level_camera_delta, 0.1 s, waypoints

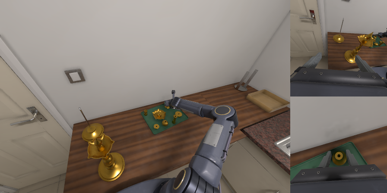R 209 718 723, -8 71 70, 99 0 10, 48. L -366 429 16, -5 59 80, 98 -11 14, 110. Base. Head -19 41. Camera 1597, 0 66 75, 100 0 0

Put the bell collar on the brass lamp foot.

R500502500501500500499 L500500499500500500500 B500500500 E505499
